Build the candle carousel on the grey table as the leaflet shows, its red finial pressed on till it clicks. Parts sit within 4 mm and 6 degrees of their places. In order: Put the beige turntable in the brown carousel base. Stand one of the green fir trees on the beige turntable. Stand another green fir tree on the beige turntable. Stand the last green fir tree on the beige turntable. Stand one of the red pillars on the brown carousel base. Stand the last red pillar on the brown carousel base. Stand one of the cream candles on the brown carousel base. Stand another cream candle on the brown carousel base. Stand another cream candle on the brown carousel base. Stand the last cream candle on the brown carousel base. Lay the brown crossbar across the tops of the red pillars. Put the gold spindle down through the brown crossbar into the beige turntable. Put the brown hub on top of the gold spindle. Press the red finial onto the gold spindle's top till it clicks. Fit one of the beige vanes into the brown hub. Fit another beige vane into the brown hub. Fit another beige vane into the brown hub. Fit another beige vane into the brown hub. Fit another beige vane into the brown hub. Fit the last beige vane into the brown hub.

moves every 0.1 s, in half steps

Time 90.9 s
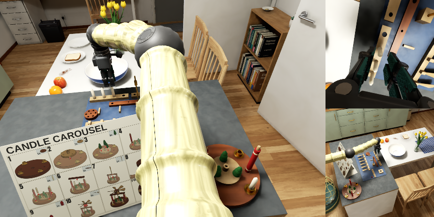C544 R431644455500600500511500401030e497559358

hold
hold
R502500499
hold
hold
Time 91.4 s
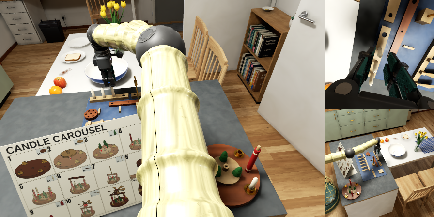C544 R431644455500600500511500401030e498559358

R500498500
hold
R500502500
R500518500
R500536500
R500548500
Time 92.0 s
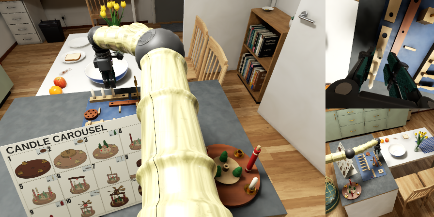C544 R432648455500600500511500401030e497561359

R501548498
R501538498
R500528500
R498516499
